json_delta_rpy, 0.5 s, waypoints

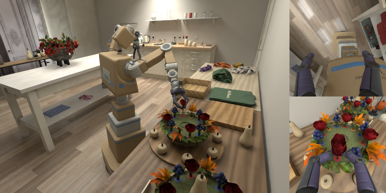R 139 -691 172, -26 -78 -56, -95 32 0, 2, tips 0 -9 145, 0 9 146. L 251 131 315, 0 0 -100, 0 -100 0, 126, tips 0 75 146, 0 -74 147. Base. Camera -472 -1350 648, 43 80 -42, 87 -49 -4

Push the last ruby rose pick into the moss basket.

{"right": {"position": {"x": -0.3, "y": -0.7, "z": -7.4}, "rotation": {"roll": 0.1, "pitch": 0.0, "yaw": 0.0}, "grip": 0.00, "thumb": {"thumb_x": 0.0, "thumb_y": 10.3, "thumb_z": -5.1}, "index": {"index_x": 0.0, "index_y": -16.7, "index_z": -8.1}}, "left": {"position": {"x": -0.1, "y": 0.1, "z": 0.0}}}
